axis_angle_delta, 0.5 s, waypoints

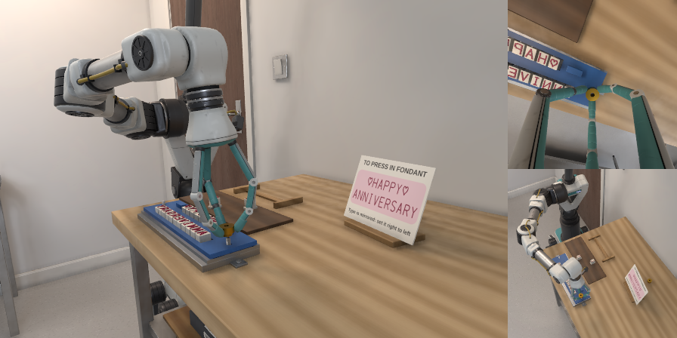R 780 -241 59, 6 8 -99, 100 -7 5, 23, tips 0 -18 199, 15 8 199, -16 9 199. Camera 1302 -501 268, -84 52 -19, 53 85 -4

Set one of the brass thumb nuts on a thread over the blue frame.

position: 0.0 0.0 -0.9; gripper: 0.9; thumb: 0.0 0.5 -0.1; index: -0.6 -0.3 -0.2; middle: 0.8 -0.5 -0.3
